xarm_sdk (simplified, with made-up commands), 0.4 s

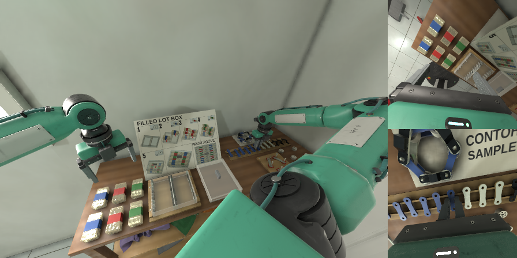R 282 -771 25, 0 0 -100, -44 -90 0, 12. L 497 -64 235, 0 0 -100, 0 -100 0, 110. Base. Camera 117 -64 588, 59 -56 -58, -69 -73 0
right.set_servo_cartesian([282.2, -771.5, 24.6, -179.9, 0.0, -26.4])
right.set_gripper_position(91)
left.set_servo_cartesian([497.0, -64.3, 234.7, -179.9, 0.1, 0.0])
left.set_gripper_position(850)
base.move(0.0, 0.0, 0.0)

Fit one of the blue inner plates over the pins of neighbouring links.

right.set_servo_cartesian([249.0, -766.2, 71.9, -179.9, 0.1, -32.1])
right.set_gripper_position(0)
left.set_servo_cartesian([496.8, -64.2, 234.8, -180.0, 0.1, 0.0])
